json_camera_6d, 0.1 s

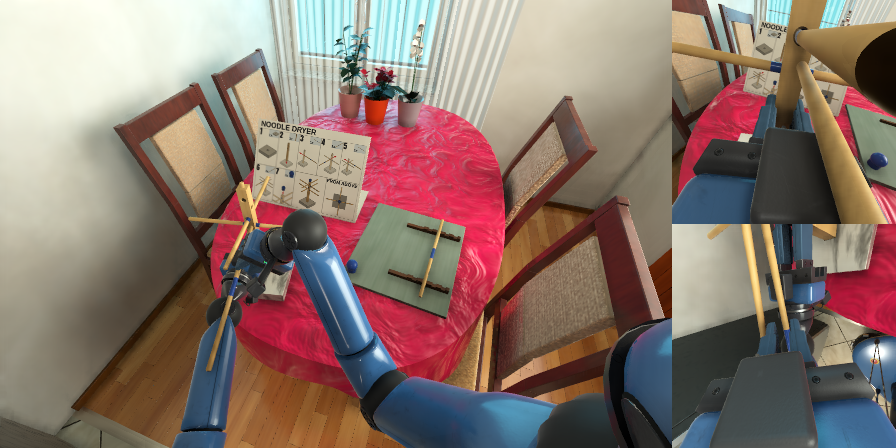R -192 89 666, -63 34 70, 76 45 46, 18. L -217 39 831, 12 -71 69, 99 9 -8, 23. Base. Head -14 45. Camera 782, 0 -71 -70
{"right": {"position": [-0.192, 0.089, 0.666], "rotation": [0.157, -0.825, 0.543, 0.763, 0.450, 0.463], "gripper": 0.018}, "left": {"position": [-0.217, 0.039, 0.831], "rotation": [0.003, -0.699, -0.716, 0.993, 0.087, -0.081], "gripper": 0.023}, "base": [0.000, 0.000, 0.000], "head": [-0.250, 0.780]}

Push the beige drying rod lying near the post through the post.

{"right": {"position": [-0.197, 0.092, 0.672], "rotation": [0.156, -0.825, 0.543, 0.764, 0.449, 0.463], "gripper": 0.018}, "left": {"position": [-0.218, 0.039, 0.831], "rotation": [-0.003, -0.700, -0.714, 0.993, 0.083, -0.085], "gripper": 0.000}, "base": [0.000, 0.000, 0.000], "head": [-0.249, 0.780]}
